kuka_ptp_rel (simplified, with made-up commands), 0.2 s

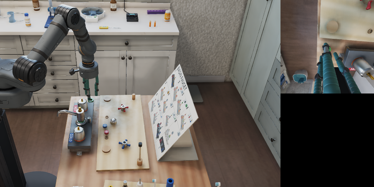R joints 32 -87 52 107 -6 24 1, 402 213 43, 0 0 -100, 74 -67 0, 49. Torso joints 869. Base. Camera 532 -1168 1093, 9 79 -60, 100 -8 4

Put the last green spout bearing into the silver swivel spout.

PTP_REL {A1 0.15, A2 -0.12, A3 1.92, A4 -0.42, A5 0.47, A6 -1.71, A7 0.38}
